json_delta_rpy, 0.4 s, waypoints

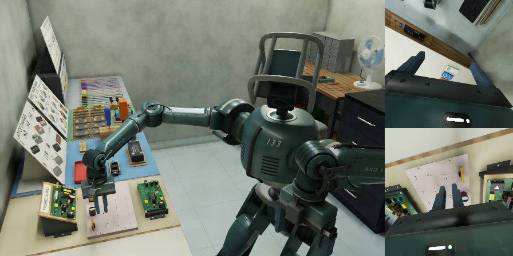R 579 -302 64, -1 1 -100, 96 -30 -1, 16. L 350 366 317, 0 0 -100, 0 100 0, 110. Base. Camera 869 710 865, -51 -75 -43, -83 56 0

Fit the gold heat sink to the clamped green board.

{"right": {"position": {"x": 41.3, "y": 1.7, "z": -18.9}, "rotation": {"roll": -0.2, "pitch": -0.5, "yaw": 0.1}}, "left": {"position": {"x": -0.1, "y": -0.2, "z": -0.1}, "rotation": {"roll": -0.1, "pitch": 0.1, "yaw": 0.0}}, "base": {"forward": 0.2, "left": 0.0, "turn_left": 0.0}}
